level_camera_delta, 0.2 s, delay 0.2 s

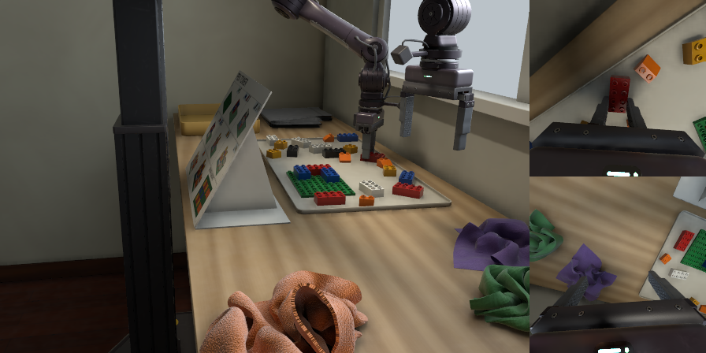R 298 199 908, 0 100 0, -54 0 84, 110. L 299 368 1447, 0 100 0, -49 0 -87, 30. Base. Camera 394, 0 29 96, 100 -1 0

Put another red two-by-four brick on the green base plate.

R500500500 L489473485499518500470 B500500500
